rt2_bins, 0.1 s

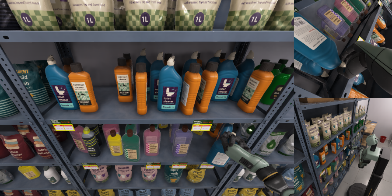R 516 -431 1040, 93 -37 4, 37 93 0, 22, tips 22 36 148, 32 77 150, 8 76 149, -13 52 68. Base. Head 0 31. Camera 121 -1 1512, 85 0 -52, 0 -100 0

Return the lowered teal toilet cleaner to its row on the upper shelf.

0 120 128 133 128 128 129 240 128 128 128 128 128 128 128 128 128 128 128 128 128 128 128 128 128
